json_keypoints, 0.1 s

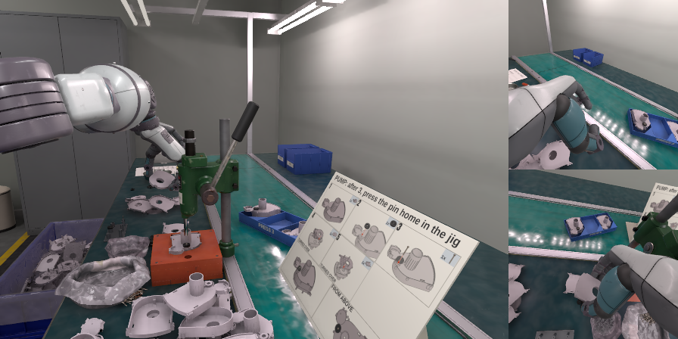R 717 111 973, -25 36 -90, 87 -32 -37, 59, tips 22 17 153, 29 96 155, 5 96 155. L 777 337 1002, 50 -38 -78, -62 -79 -1, 23, tips 24 -28 134, 25 -89 136, 9 -54 93. Base. Camera 724 -904 1231, 26 94 -23, 96 -27 1
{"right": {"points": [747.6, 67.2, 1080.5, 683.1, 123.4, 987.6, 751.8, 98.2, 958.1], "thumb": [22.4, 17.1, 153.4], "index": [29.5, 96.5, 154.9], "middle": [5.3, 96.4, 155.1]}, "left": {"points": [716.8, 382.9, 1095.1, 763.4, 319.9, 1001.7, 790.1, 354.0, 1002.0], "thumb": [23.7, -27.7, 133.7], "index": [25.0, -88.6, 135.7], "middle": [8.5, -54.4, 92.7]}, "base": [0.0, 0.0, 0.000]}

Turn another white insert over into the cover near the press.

{"right": {"points": [750.7, 89.9, 1067.7, 698.8, 127.7, 961.3, 758.6, 110.7, 945.5], "thumb": [23.5, 30.1, 152.3], "index": [30.0, 88.2, 154.2], "middle": [5.6, 91.9, 153.7]}, "left": {"points": [717.1, 382.8, 1095.2, 763.3, 319.4, 1001.8, 790.3, 353.8, 1002.0], "thumb": [23.7, -28.0, 133.7], "index": [24.8, -88.1, 135.6], "middle": [8.5, -54.4, 92.8]}, "base": [-0.1, -0.1, 0.000]}
